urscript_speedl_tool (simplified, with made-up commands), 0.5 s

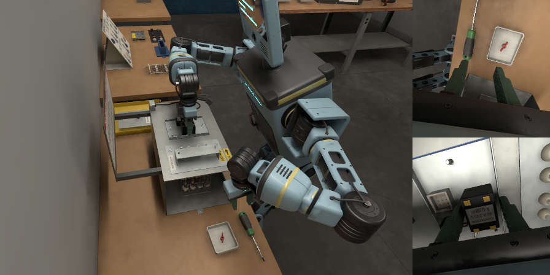R -33 723 884, 1 100 1, 26 0 -97, 58. L 166 760 537, 13 99 4, -94 14 -32, 42. Base. Camera 1715, 4 66 75, 100 -6 0

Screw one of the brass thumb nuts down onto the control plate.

right: speedl(in_tool([0.004, -0.036, -0.095, 0.00, 0.00, 0.09]), a=5)
right: rq_move(128)
left: speedl(in_tool([0.000, 0.000, 0.000, 0.00, 0.00, 0.00]), a=5)
left: rq_move(158)
set_base([0.000, 0.000, 0.000])
